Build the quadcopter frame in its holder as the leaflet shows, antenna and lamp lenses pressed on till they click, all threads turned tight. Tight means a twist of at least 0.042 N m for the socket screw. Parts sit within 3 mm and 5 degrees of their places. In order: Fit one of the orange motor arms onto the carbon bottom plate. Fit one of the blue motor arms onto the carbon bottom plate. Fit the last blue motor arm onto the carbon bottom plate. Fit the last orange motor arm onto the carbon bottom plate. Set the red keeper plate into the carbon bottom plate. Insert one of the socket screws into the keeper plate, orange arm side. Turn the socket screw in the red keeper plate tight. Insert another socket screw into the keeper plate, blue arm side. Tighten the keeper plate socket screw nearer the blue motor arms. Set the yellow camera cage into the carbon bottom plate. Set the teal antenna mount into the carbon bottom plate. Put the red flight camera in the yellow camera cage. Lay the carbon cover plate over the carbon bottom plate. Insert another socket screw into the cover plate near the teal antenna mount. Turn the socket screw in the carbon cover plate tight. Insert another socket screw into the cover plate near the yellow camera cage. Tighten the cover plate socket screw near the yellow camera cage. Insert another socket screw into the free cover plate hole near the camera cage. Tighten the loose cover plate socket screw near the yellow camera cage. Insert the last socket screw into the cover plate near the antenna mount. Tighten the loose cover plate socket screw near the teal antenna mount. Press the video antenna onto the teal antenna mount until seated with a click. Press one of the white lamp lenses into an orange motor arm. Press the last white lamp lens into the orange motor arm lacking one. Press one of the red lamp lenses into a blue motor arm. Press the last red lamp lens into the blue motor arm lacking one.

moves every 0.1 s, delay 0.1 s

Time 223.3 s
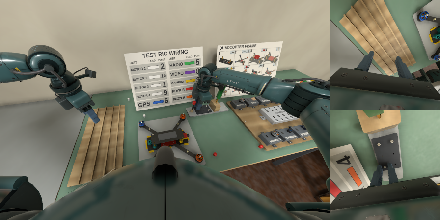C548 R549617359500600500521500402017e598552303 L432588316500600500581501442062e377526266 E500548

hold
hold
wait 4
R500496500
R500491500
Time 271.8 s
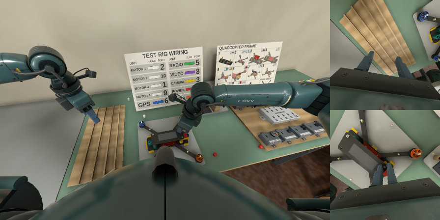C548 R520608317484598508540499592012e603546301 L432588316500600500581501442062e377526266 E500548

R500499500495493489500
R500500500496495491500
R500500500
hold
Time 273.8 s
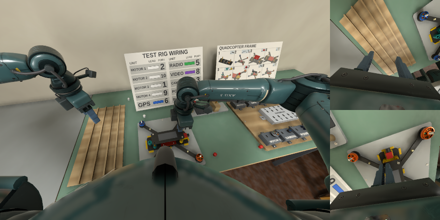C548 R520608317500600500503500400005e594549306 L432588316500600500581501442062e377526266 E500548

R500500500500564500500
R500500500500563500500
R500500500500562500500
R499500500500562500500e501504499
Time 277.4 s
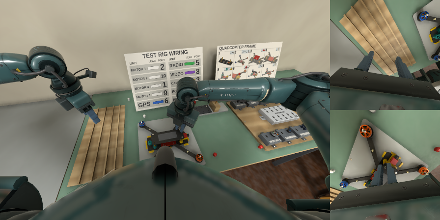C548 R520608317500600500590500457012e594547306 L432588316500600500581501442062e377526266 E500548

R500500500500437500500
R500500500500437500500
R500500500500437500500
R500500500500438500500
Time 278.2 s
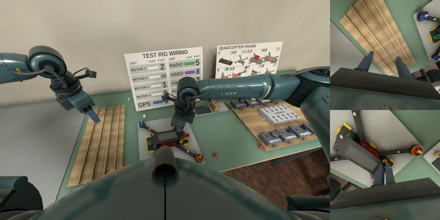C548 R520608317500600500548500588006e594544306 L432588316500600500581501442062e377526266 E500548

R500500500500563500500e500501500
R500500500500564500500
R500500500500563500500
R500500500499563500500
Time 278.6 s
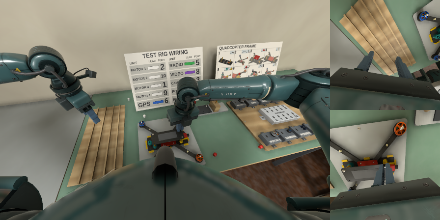C548 R520608317500600500598500522005e594545306 L432588316500600500581501442062e377526266 E500548

R500500500499562500500
R500500500500562500500
R500500500500563500500
R500500500500564500500e499502500
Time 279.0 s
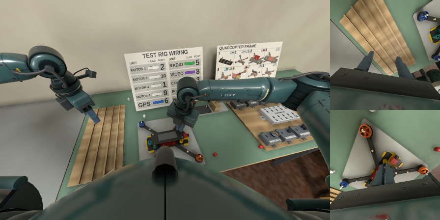C548 R520608317500600500579500438005e594548306 L432588316500600500581501442062e377526266 E500548

R500500500500563500500
R499500500500562500500
R499500500500563500500
R499500500500563500500
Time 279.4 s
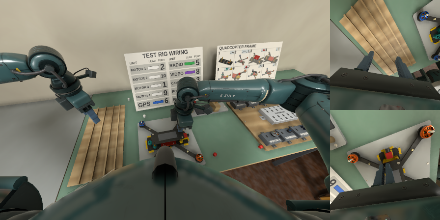C548 R520608317500600500500500400005e594549306 L432588316500600500581501442062e377526266 E500548

R500500501500562500500
R500500501500563500500e502503499
R500500501500563500500
R500500501500563500500
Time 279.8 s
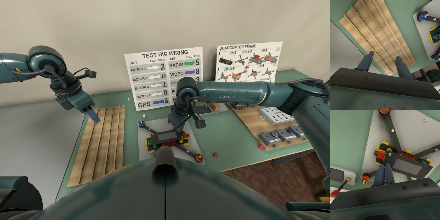C548 R520608317500600500415500447005e594552305 L432588317500600500581501442062e377526266 E500548

R500500501500563500500
R500500501500563500500
R500500501500563500500
R500500501500564500500
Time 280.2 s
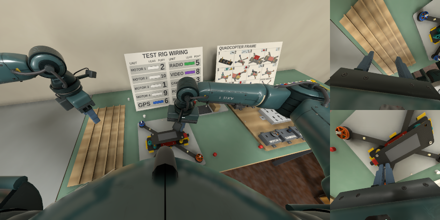C548 R520608317500600500402500521005e594554305 L432588317500600500581501442062e377526266 E500548

R500500501500563500500e500504499
R500500501500563500500
R500500501500559500500
R500500501500539500500
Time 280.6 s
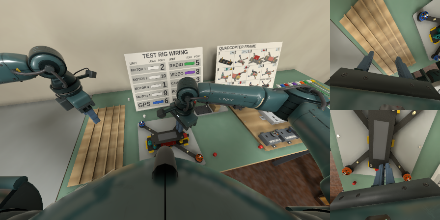C548 R520609317500600500456500590005e594557304 L432588317500600500581501442062e377526266 E500548

hold
hold
hold
R500500501500475500510
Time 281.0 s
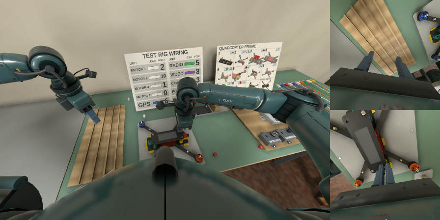C548 R520609317500600500489500599005e594559304 L432589316500600500581501442062e377526266 E500548

R500500501500450500507
R500500500500438500500
R500500499501437500500
R500500499501437500500
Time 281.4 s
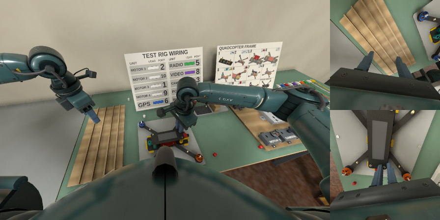C548 R520609317500600500438500579012e594557304 L432589316500600500581501442062e377526266 E500548

R500500500501437500500
R501500500500437499500e500491502
R501500500500437499500
R500500500500437500500
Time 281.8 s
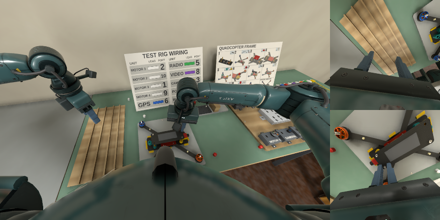C548 R520609317500600500400500501012e594554305 L432589316500600500581501442062e377526266 E500548

R500500500500437500500
R500500500500437500500
R500500500500437500500
R500500500500437500500
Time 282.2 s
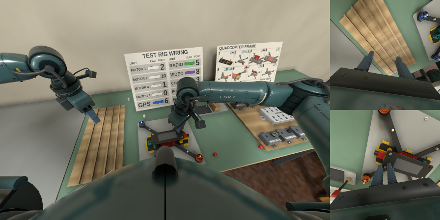C548 R520608317500600500437500422012e594551305 L432588316500600500581501442062e377526266 E500548

R500500500500437500500
R500500500500438500500e500492501
R500500500500437500500
R500500500500437500500
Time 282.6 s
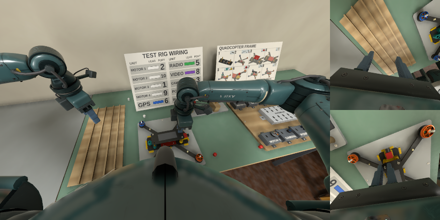C548 R520609317500600500521500402012e594549306 L432588316500600500581501442062e377526266 E500548

R500500500500437500500
R500500500500438500500
R500500500500437500500
R500500500500437500500
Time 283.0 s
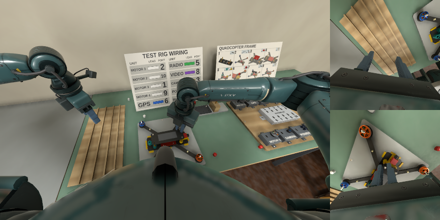C548 R520609317500600500590500456012e594547306 L432589316500600500581501442062e377526266 E500548

R500500500500436500500
R500500500500437500500
R500500500500437500500
R500500500500437500500
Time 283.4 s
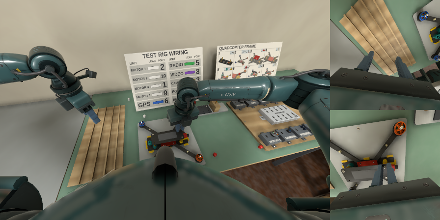C548 R520609317500600500591500542012e594546306 L432589316500600500581501442062e377526266 E500548

R500500500501445500488
R500500500500486500500e498495501
R500500500500532500500
R500500500500557500500
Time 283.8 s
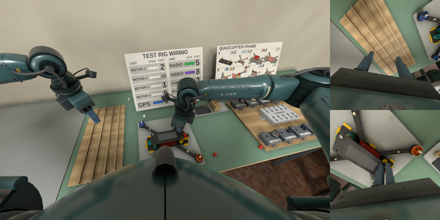C548 R520609317500600500548500588005e594544306 L432588316500600500581501442062e377526266 E500548

R500500500500563500500
R500500500500563500500
R500500500500563500500
R500500500500563500500
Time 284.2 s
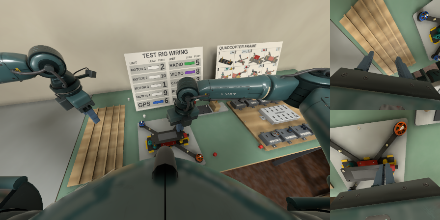C548 R520608317500600500598500522005e594545306 L432588316500600500581501442062e377526266 E500548

R500500500500563500500
R500500500500563500500e499502500
R500500500500563500500
R500500500500563500500
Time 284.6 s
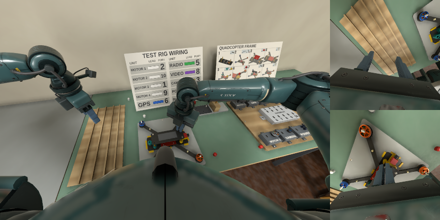C548 R520609317500600500578500437005e594548306 L432588316500600500581501442062e377526266 E500548

R500500500500564501500
R500500500500563501500
R500500500500562500500e499503500
R500500500500563500500
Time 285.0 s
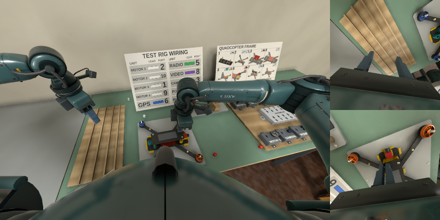C548 R520609317500600500500500400005e594550305 L432589316500600500581501442062e377526266 E500548

R500500501500563500500
R500500501500563500500
R500500500500563500500
R500500500500563501500e500503499
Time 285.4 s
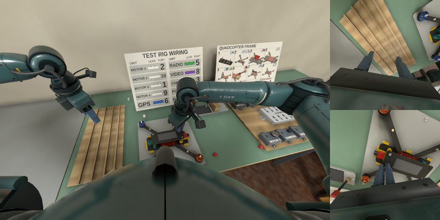C548 R520609317500600500422500438005e594552305 L432588316500600500581501442062e377526266 E500548

R500500500500564501500
R500500501500563500500
R500499501500563500500
R500500501500563500500
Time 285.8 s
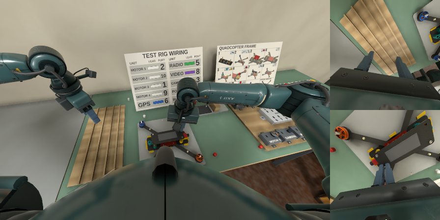C548 R520609317500600500406500533005e594555305 L432588317500600500581501442062e377526266 E500548

R500500500500563500500
R500500500500563500500
R500499500500559500500e499505499
R500499500500538500500
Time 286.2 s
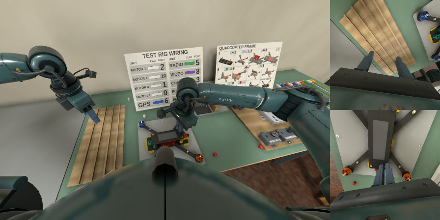C548 R520609317500600500457500590005e594558304 L432588316500600500581501442062e377526266 E500548

R499499501500515500500
hold
hold
R499499500500475501510
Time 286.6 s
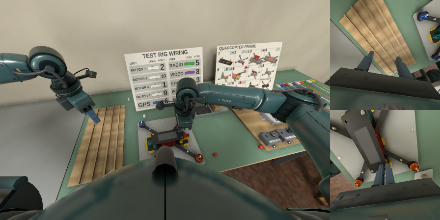C548 R520609317501600500490500599005e594558304 L432589317500600500581501442062e377526266 E500548

R499499500500450501507
R500500500500437500500
R501501500500437500500
R500501500500437500500
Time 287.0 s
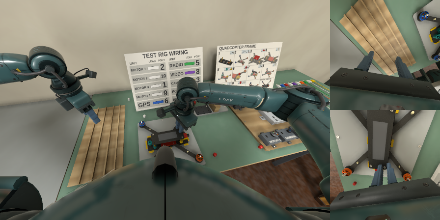C548 R520609317500600500439500579012e594557304 L432589316500600500581501442062e377526266 E500548

R500500500501437500500
R500500500501436500500
R500500500500438500500
R500500500500438500500e500490502
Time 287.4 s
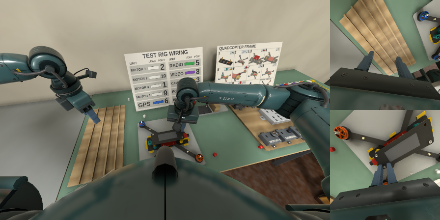C548 R520609317500600500400500500012e594554305 L432589316500600500581501442062e377526266 E500548

R500500500500437500500
R500500500500437500500
R500500499500437500500
R500500500500437500500
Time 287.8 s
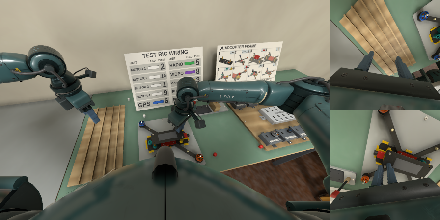C548 R520609317500600500446500416012e594550306 L432588316500600500581501442062e377526266 E500548

R500500500501437500500
R500500500500437500500
R500500500500437500500
R500500500500437500500
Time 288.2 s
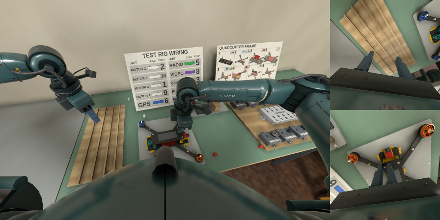C548 R520609317500600500521500402012e594549306 L432588317500600500581501442062e377526266 E500548

R500500500500437500500
R501500500500436500500e499491501
R500500500500437500500
R500500500500438500500
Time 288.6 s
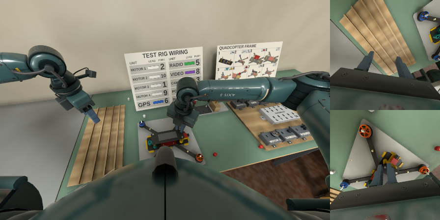C548 R520609317500600500590500456012e594547306 L432588316500600500581501442062e377526266 E500548

R500500500500437500500
R500500500500437500500
R500500500500437500500
R500500500500437500500
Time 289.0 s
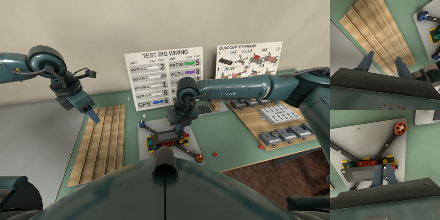C548 R520609317500600500591500542012e594545306 L432588316500600500581501442062e377526266 E500548

R500500500500445500488
R500500500500487500500
R500500500500532500500
R500500500500557500500
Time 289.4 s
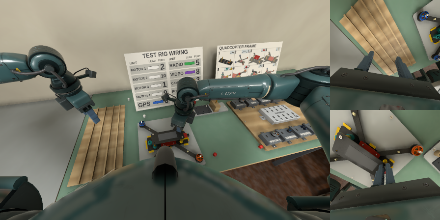C548 R520609317500600500549500587006e594544306 L432588316500600500581501442062e377526266 E500548

R500500500500562500500e500500500
R500500500500562500500
R500500500500563500500
R500500500500563500500
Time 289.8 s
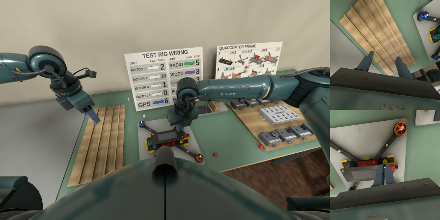C548 R520609317500600500598500522005e594545306 L432588317500600500581501442062e377526266 E500548

R500500500500563500500
R500500500500564500500
R499500500500563500500
R499500500500563500500
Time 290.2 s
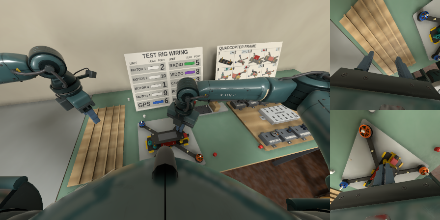C548 R520609317500600500578500438005e594548306 L432588316500600500581501442062e377526266 E500548

R499500500500563500500e500502500
R500500500500563501500
R500500500500563501500
R500500501500563500500
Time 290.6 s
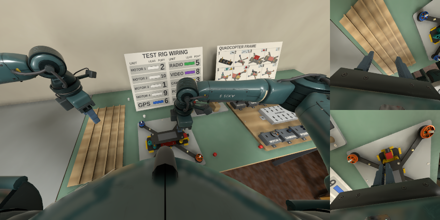C548 R520609317500600500500500400005e594549306 L432588316500600500581501442062e377526266 E500548

R500499501500564500500
R500499501500563500500
R500499501500563500500e499502500
R500499501500563500500
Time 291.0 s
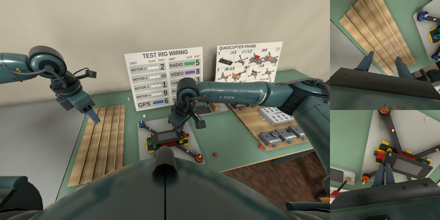C548 R520609317500600500422500437005e594552305 L432588316500600500581501442062e377526266 E500548

R500499501500563500500
R500499501500563500500
R500499501500562500500
R500499501500563500500
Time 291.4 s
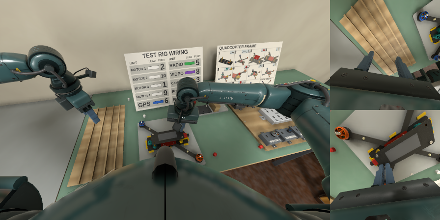C548 R520609317500600500403500522005e594554305 L432588316500600500581501442062e377526266 E500548

R500499501500564500500
R500499501500563500500e499505499
R500499501500558500500
R500499501500538500500
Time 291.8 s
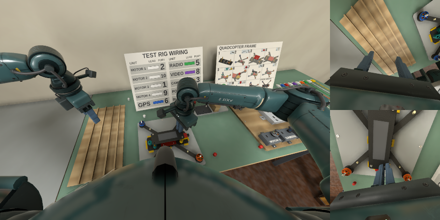C548 R520609317500600500456500590005e594557304 L432588316500600500581501442062e377526266 E500548

R500499501500516500500
hold
hold
R500499500500474500510
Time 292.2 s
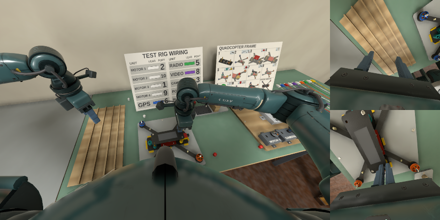C548 R520609317500600500489500599005e594558304 L432588316500600500581501442062e377526266 E500548

R500499500500449500507
R500499500501438500500
R500501500500438500500
R500500500500437500500
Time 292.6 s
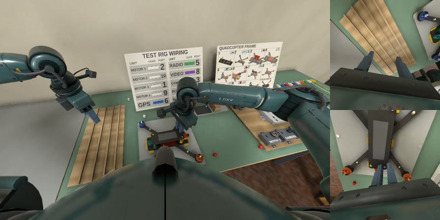C548 R520609317500600500438500578012e594557304 L432588316500600500581501442062e377526266 E500548

R500500500500437500500e500490502
R500500499501437500500
R500500500501437500500
R500500500500437500500
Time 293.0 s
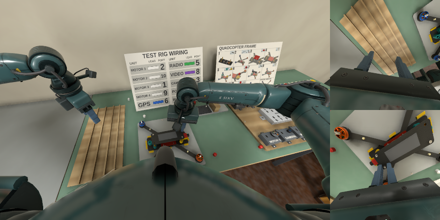C548 R520609317500600500400500501012e594553305 L432589316500600500581501442062e377526266 E500548

R500500500500438500500
R500500500500437500500
R500500500500437500500
R500500500500436500500
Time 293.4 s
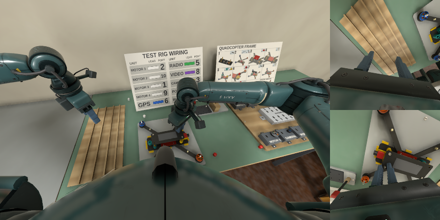C548 R520609317500600500437500423012e594551305 L432589316500600500581501442062e377526266 E500548

R500500500500437500500
R500500500500437500500
R500500500500437500500
R500500500501437500500e500492501
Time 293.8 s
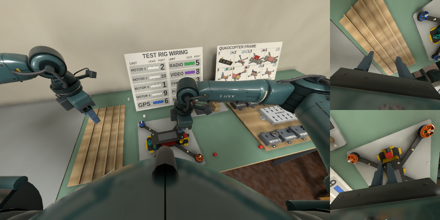C548 R520609317500600500521500402012e594549306 L432589316500600500581501442062e377526266 E500548

R500500500500437500500
R500500500500436500500
R500500500500437500500
R500500500500437500500
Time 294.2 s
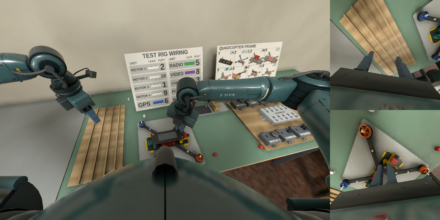C548 R520609317500600500590500456012e594547306 L432588316500600500581501442062e377526266 E500548

R500500500500437500500
R500500500500437500500
R500500500500437500500
R500500500500437500500
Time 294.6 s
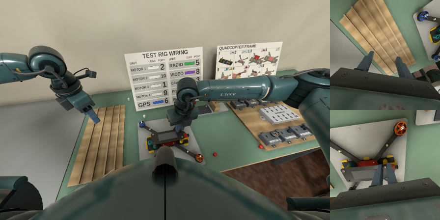C548 R520609317500600500590500543012e594545306 L432588316500600500581501442062e377526266 E500548

R500500500500444500487
R500500500500486500500e501497500
R500500500500532500500
R500500500500558500500
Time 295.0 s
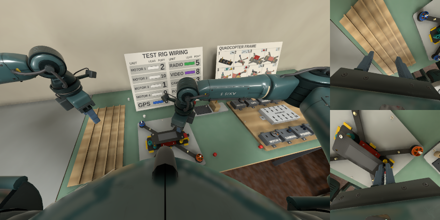C548 R520609317500600500547500588006e594544306 L432588316500600500581501442062e377526266 E500548

R500500500500562500500
R500500500500564500500
R500500500500563500500e500501500
R500500500500563500500
